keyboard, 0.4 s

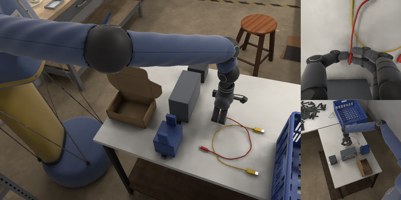R 213 866 629, 1 100 -1, -48 0 -88, 4, tips 0 -15 158, 15 11 160, -15 13 160. Base. Camera 894, -9 75 66, 99 12 0

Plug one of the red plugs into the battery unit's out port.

> d8 r46 w49 l2 x4 middle 0 -1 0
